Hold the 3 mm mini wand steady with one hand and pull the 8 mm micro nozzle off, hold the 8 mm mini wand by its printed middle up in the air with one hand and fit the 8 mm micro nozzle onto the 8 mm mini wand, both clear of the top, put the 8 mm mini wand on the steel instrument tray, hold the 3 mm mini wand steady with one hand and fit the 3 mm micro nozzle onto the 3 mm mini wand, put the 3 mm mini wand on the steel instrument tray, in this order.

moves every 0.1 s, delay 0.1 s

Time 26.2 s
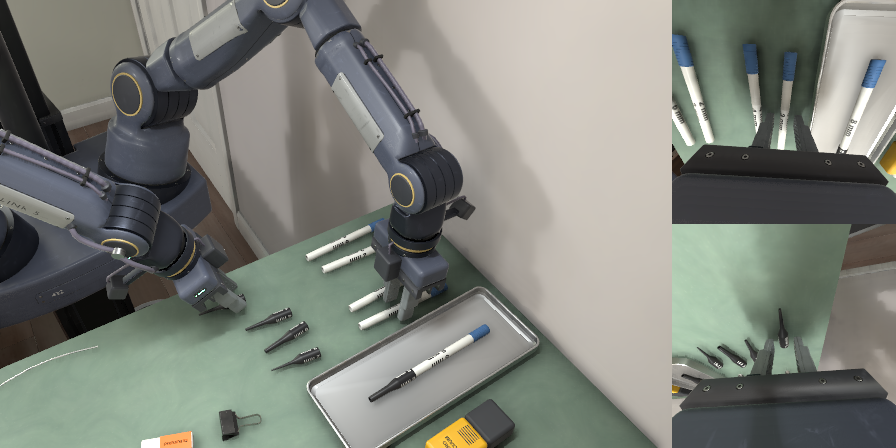C544 R462680395542588521455500589028e382574371 L521681391491599495549500413028e487589453

R498502500
L498499500
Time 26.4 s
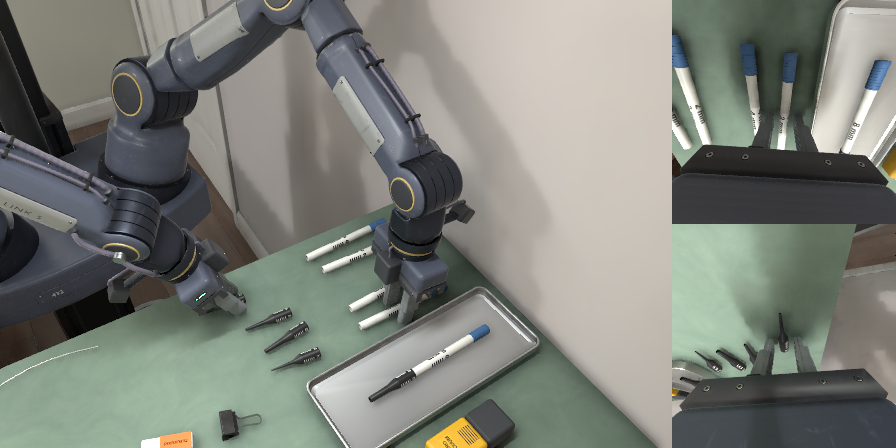C544 R462682395542588521455500589028e383574371 L521682391491599495549500413028e487589453

R499499500500500500472 L498499500500500500472
hold
hold
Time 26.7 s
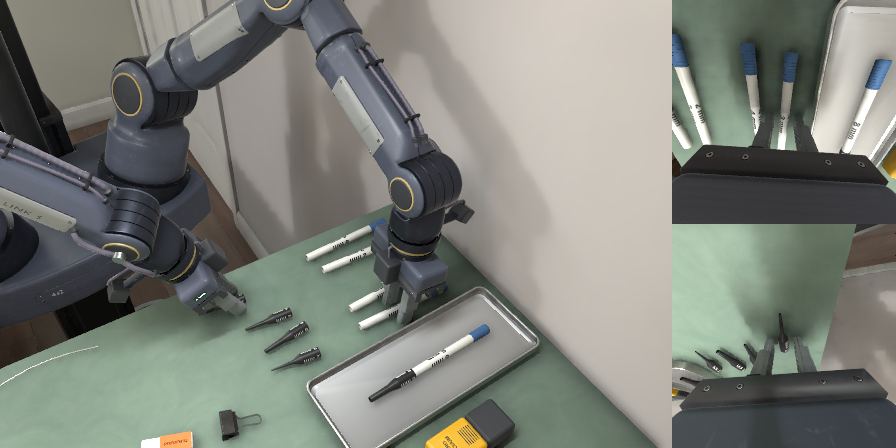C544 R462681395542588521455500589028e383574371 L521682391491599495549500413028e487589453

hold
hold
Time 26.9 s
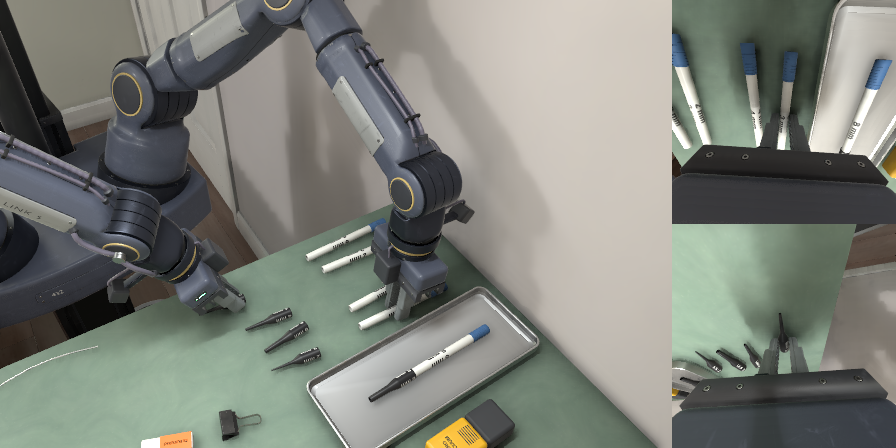C544 R462681395542588521455500589015e383574371 L521682391491599495549500413011e487589453

hold
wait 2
R499489500 L499491501
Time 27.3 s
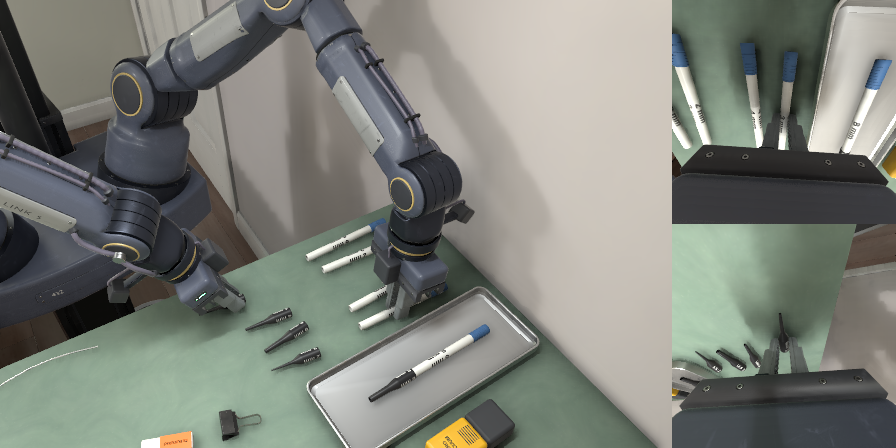C544 R462681395542588521455500589014e383574371 L521682391491599495549500413011e487589453

R501478499500500499500 L499482500
R509469494 L497471499
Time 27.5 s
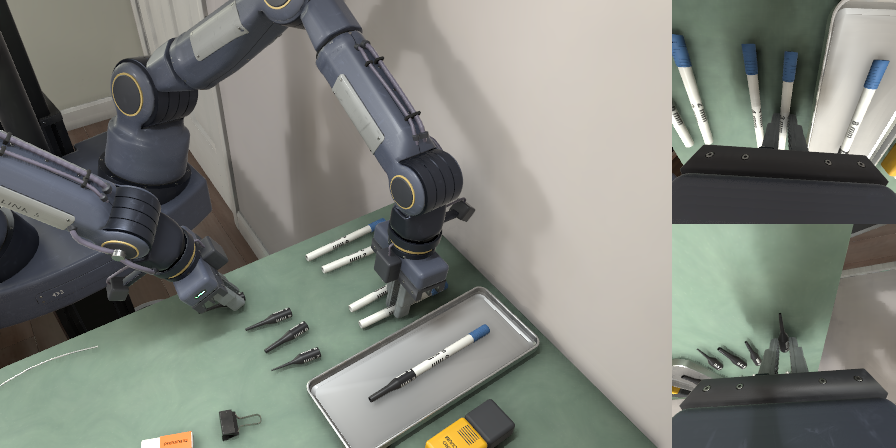C544 R462680394542588521455500589014e382574371 L521681391491599495549500413011e487589453

R520468486501499497500 L495465498
R531475478503499495500 L492464496
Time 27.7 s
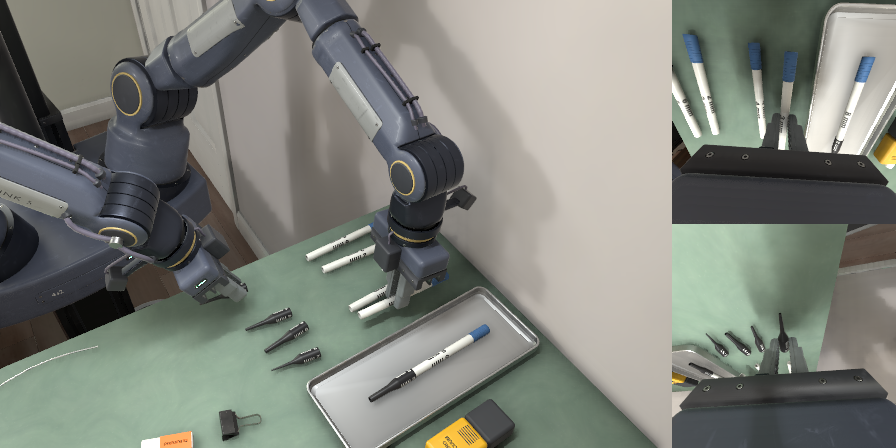C544 R465672393543588521455500589014e379572371 L521674390491599495550500413011e486587454

R539483474505498492500 L489468494500500501500
R543487472506498490500 L490475495
